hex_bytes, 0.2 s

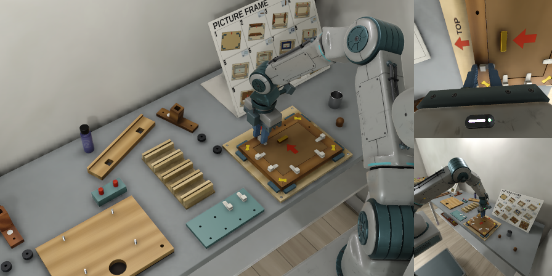R 155 1178 1107, 0 100 1, 60 0 -80, 22. Base. Camera 1224, 0 73 68, 100 0 0

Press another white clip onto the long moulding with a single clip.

7A683B719800800800CBA800800800
